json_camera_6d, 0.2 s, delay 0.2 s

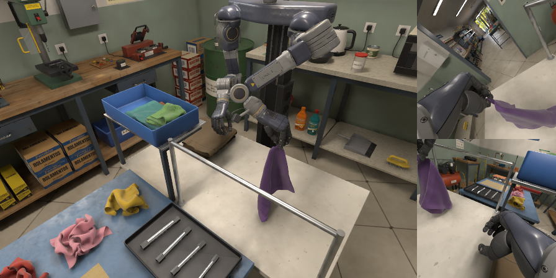R 93 -39 1188, 33 91 23, -57 39 -72, 29, tips 15 25 124, 21 69 125, 3 69 125, -12 69 121, -28 71 109. L 259 21 889, 33 79 51, -79 -6 61, 0, tips 9 -39 125, 22 -50 126, 1 -53 127, -12 -47 121, -27 -49 109. Base. Camera 845, -5 -81 -58
{"right": {"position": [0.093, -0.039, 1.188], "rotation": [0.748, -0.106, -0.655, -0.574, 0.391, -0.719], "gripper": 0.029, "thumb": [0.015, 0.025, 0.124], "index": [0.021, 0.069, 0.125], "middle": [0.003, 0.069, 0.125], "ring": [-0.012, 0.069, 0.121], "little": [-0.028, 0.071, 0.109]}, "left": {"position": [0.259, 0.021, 0.889], "rotation": [-0.517, 0.605, -0.605, -0.788, -0.060, 0.613], "gripper": 0.000, "thumb": [0.009, -0.039, 0.125], "index": [0.022, -0.050, 0.126], "middle": [0.001, -0.053, 0.127], "ring": [-0.012, -0.047, 0.121], "little": [-0.027, -0.049, 0.109]}, "base": [0.000, 0.000, 0.000]}

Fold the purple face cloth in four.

{"right": {"position": [0.093, -0.039, 1.188], "rotation": [0.747, -0.106, -0.657, -0.576, 0.390, -0.718], "gripper": 0.029, "thumb": [0.015, 0.025, 0.124], "index": [0.021, 0.069, 0.125], "middle": [0.004, 0.069, 0.125], "ring": [-0.012, 0.070, 0.121], "little": [-0.028, 0.072, 0.109]}, "left": {"position": [0.231, 0.010, 0.908], "rotation": [-0.518, 0.592, -0.617, -0.801, -0.082, 0.593], "gripper": 0.000, "thumb": [0.020, -0.082, 0.101], "index": [0.018, -0.026, 0.113], "middle": [0.005, -0.039, 0.119], "ring": [-0.012, -0.047, 0.122], "little": [-0.027, -0.049, 0.109]}, "base": [0.000, 0.000, 0.000]}
